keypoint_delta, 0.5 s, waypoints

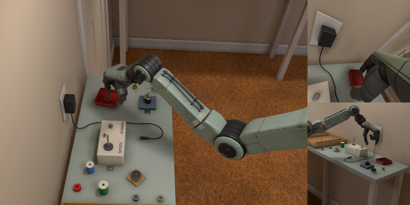R -96 921 941, -8 99 8, -68 -11 72, 28, tips 19 24 149, 20 89 150, 8 52 89, -13 49 80. Camera 1051, 4 71 70, 100 -5 0

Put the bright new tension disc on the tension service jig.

R558501319509498487510502500t500500500i499499500m500500500r500500500
